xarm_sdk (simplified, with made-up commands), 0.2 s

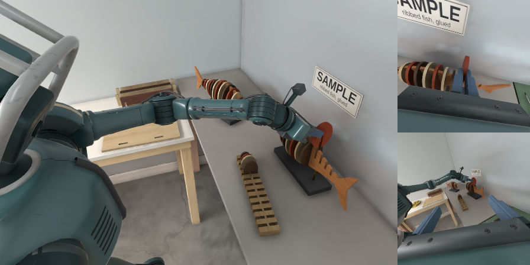R 333 -407 316, 53 84 -8, 84 -53 -2, 110. L 710 54 212, 83 -12 -55, -15 -99 0, 6. Base. Camera 204 -372 681, 27 75 -60, 91 -40 -8
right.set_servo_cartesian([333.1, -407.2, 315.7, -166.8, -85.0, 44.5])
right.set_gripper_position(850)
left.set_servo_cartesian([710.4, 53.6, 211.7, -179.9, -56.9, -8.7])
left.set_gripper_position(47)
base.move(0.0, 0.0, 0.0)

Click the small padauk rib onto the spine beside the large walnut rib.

left.set_servo_cartesian([709.1, 53.0, 200.7, -179.8, -56.9, -8.7])
left.set_gripper_position(1)
base.move(0.0, 0.1, 0.0)
